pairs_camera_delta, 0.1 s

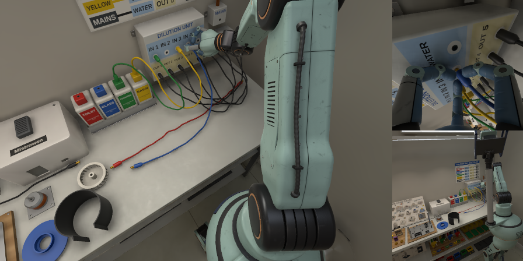R -25 -354 782, -72 -24 65, -14 97 20, 15, tips 0 -11 128, 16 8 131, -15 9 131. Base. Head -32 58. Camera 695, 0 -53 -85

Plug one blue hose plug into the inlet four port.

position x=+2 y=+6 z=-2 rotation rx=+2.5 ry=-2.0 rz=+7.2 grip=+5 thumb thumb_x=+0 thumb_y=-8 thumb_z=+5 index index_x=-1 index_y=+0 index_z=+0 middle middle_x=+0 middle_y=+0 middle_z=+0 | base forward=+0 left=+0 turn_left=+0.0
